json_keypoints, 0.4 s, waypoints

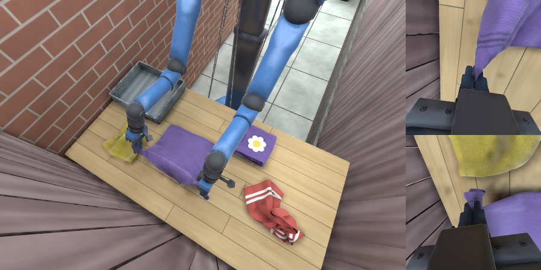R 708 -190 119, 42 0 -91, -91 0 -42, 6. L 731 199 120, 42 0 -91, -91 0 -42, 6. Base. Camera 816 274 977, -34 -23 -91, -51 86 -3
{"right": {"points": [657.5, -189.7, 227.7, 719.9, -190.0, 124.4, 696.6, -189.9, 113.5]}, "left": {"points": [679.9, 198.9, 228.7, 718.9, 198.7, 114.5, 742.9, 198.7, 125.7]}, "base": [0.0, 0.0, 0.000]}

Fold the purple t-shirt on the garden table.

{"right": {"points": [668.8, -189.3, 213.1, 732.2, -189.5, 110.3, 707.4, -189.4, 98.6]}, "left": {"points": [687.7, 200.0, 213.7, 730.0, 199.4, 101.0, 748.1, 199.3, 109.5]}}
